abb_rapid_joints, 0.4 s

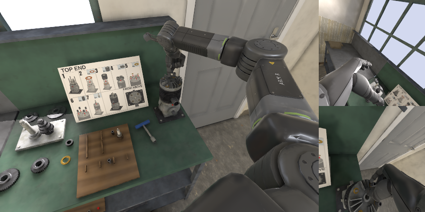R joints 92 54 -93 75 62 -85 82, 562 -449 1059, -6 11 -99, 49 -86 -12, 8, tips 16 30 124, 16 63 126, 6 43 74, -10 41 66, -21 39 59. L joints 75 118 -16 132 103 -65 107, 282 352 1432, 71 -55 -43, -63 -78 -3, 96, tips 15 12 123, 21 -106 124, 4 -106 125, -13 -107 122, -28 -104 102. Torso joints 379. Base. Head -34 45. Camera 58 -44 1473, 58 -39 -71, -55 -83 0
T_ROB_R: MoveAbsJ [92.5,53.8,-92.9,74.7,61.9,-84.9,82.5], vmax, fine, tool0;
T_ROB_R: g_MoveTo 7.7;
T_ROB_R: Set_thumb [15.6,30.5,124.5];
T_ROB_R: Set_index [15.6,63.3,125.6];
T_ROB_R: Set_middle [5.8,43.1,74.1];
T_ROB_R: Set_ring [-9.8,40.6,66.1];
T_ROB_R: Set_little [-21.4,38.9,59.4];
T_ROB_L: MoveAbsJ [75.3,117.5,-16.4,131.8,103.1,-64.9,106.8], vmax, fine, tool0;
T_ROB_L: g_MoveTo 96.0;
T_ROB_L: Set_thumb [15.0,12.0,123.1];
T_ROB_L: Set_index [21.1,-105.7,124.2];
T_ROB_L: Set_middle [4.0,-106.2,125.3];
T_ROB_L: Set_ring [-12.6,-106.9,121.5];
T_ROB_L: Set_little [-28.2,-104.4,102.2];
Set_torso [378.6];
Set_base [0.0,0.0,0.0];
Set_head [-33.6,45.3];

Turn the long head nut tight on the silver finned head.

T_ROB_R: MoveAbsJ [92.5,56.3,-92.7,77.9,61.8,-85.4,83.0], vmax, fine, tool0;
T_ROB_R: g_MoveTo 7.5;
T_ROB_R: Set_thumb [15.4,29.9,125.1];
T_ROB_R: Set_index [14.7,62.3,125.4];
T_ROB_R: Set_middle [5.7,43.1,74.2];
T_ROB_R: Set_ring [-9.9,40.7,66.1];
T_ROB_R: Set_little [-21.2,38.9,59.4];
T_ROB_L: MoveAbsJ [75.4,117.6,-16.3,131.9,103.2,-64.9,106.8], vmax, fine, tool0;
